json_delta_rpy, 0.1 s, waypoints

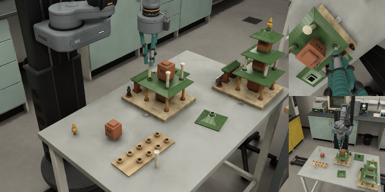R 431 123 210, 0 0 -100, 2 -100 0, 17. Camera 1225 -765 856, -56 60 -57, 73 68 0

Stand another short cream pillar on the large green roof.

{"arm": {"position": {"x": 0.0, "y": 0.0, "z": -6.0}, "rotation": {"roll": 0.3, "pitch": -0.1, "yaw": -0.4}, "grip": 0.11}}
